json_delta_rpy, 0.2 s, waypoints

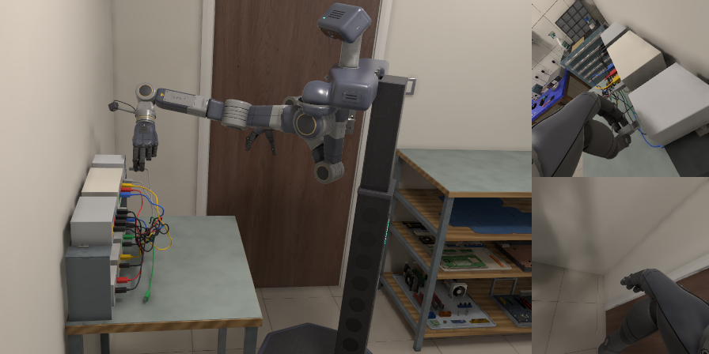R 390 -279 133, 0 0 -100, 100 0 0, 96, tips 15 -12 123, 21 106 124, 4 106 125, -13 107 122, -28 104 102. L 605 334 221, 2 4 -100, 48 -88 -3, 9, tips 16 -35 124, 23 -59 125, 5 -59 125, -10 -43 56, -22 -42 51. Base. Camera -224 1760 834, 26 -90 -36, -95 -30 8

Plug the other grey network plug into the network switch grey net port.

{"right": {"position": {"x": 0.3, "y": 0.4, "z": 0.0}}, "left": {"position": {"x": 3.3, "y": 2.4, "z": 0.3}, "rotation": {"roll": 0.0, "pitch": 0.1, "yaw": -0.5}, "grip": 0.00, "thumb": {"thumb_x": 3.7, "thumb_y": -24.1, "thumb_z": -9.3}, "index": {"index_x": -1.7, "index_y": 11.5, "index_z": -3.9}, "middle": {"middle_x": 0.1, "middle_y": 11.1, "middle_z": -5.0}, "ring": {"ring_x": -0.1, "ring_y": -0.2, "ring_z": -0.2}, "little": {"little_x": 0.7, "little_y": 0.9, "little_z": 0.0}}}
